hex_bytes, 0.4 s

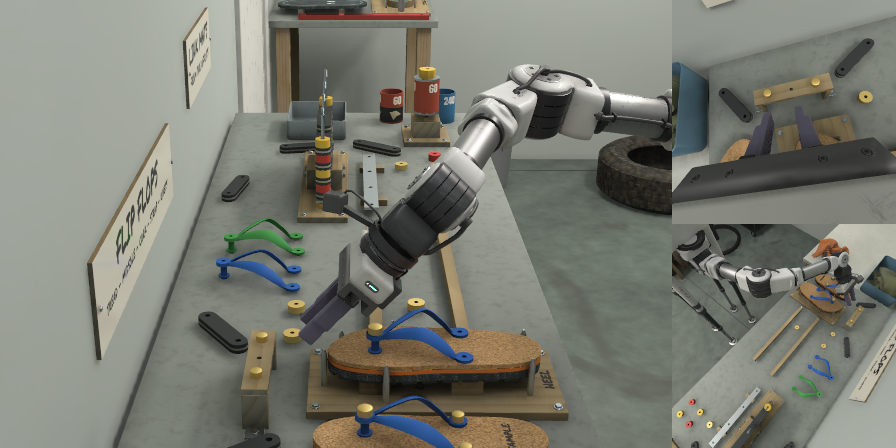R -30 598 1135, -67 74 2, 2 -1 100, 31. Camera 711, 0 38 93, 100 0 0

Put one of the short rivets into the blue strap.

93F6EEA978027FF7FEB10
